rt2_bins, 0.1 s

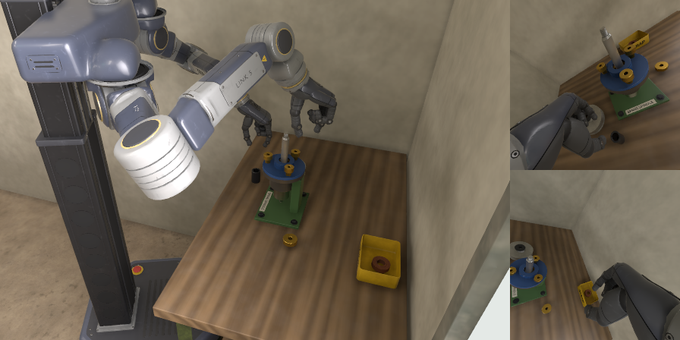R 464 -224 386, 0 0 -100, 95 31 0, 17, tips 14 24 125, 15 70 126, 7 43 74, -10 41 66, -22 40 60. L 398 103 154, -2 -6 -100, -97 25 0, 20, tips 15 -23 124, 15 -71 125, 6 -44 74, -10 -40 66, -22 -39 59. Base. Camera 248 -970 821, 11 81 -58, 99 -12 2

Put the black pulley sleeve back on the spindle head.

0 128 128 128 128 128 128 210 128 128 128 128 128 128 128 128 128 128 128 128 128 128 128 128 128 117 116 131 128 188 128 128 128 128 128 128 128 128 128 128 128 128 128 128 128 128 128 128
